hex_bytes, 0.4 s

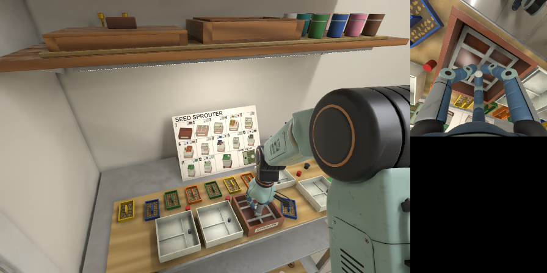R 192 610 427, 1 100 3, -96 1 -28, 10, tips 0 -12 146, 11 7 146, -13 7 146. Base. Head -16 34. Camera 662, 0 56 83, 100 0 0

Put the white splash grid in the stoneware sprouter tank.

7FF801823800800800DEF8007458458C386985372B892865800800800800800
